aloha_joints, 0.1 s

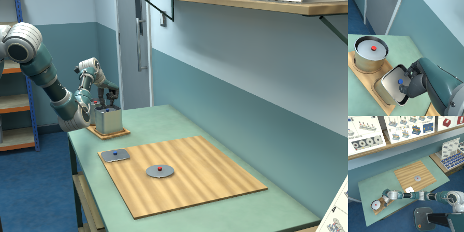R joints 24 16 0 92 -4 -83 33, 607 -306 961, 2 1 -100, 82 -57 1, 16, tips 15 25 124, 15 69 125, 6 43 70, -10 41 63, -21 40 56. Torso joints 825. Base. Camera -1220 -682 1510, 95 4 -32, 3 -100 -2
[0.411, 0.281, -0.007, 1.614, -0.066, -1.457, 0.574, 0.17, 0.015, 0.025, 0.124, 0.015, 0.069, 0.125, 0.006, 0.043, 0.070, -0.010, 0.041, 0.063, -0.021, 0.040, 0.056, 0.825, 0.000, 0.000, 0.000]

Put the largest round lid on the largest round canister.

[0.410, 0.281, -0.007, 1.614, -0.066, -1.457, 0.573, 0.17, 0.015, 0.025, 0.124, 0.015, 0.069, 0.125, 0.006, 0.043, 0.073, -0.010, 0.041, 0.065, -0.022, 0.040, 0.058, 0.825, 0.000, 0.000, 0.000]
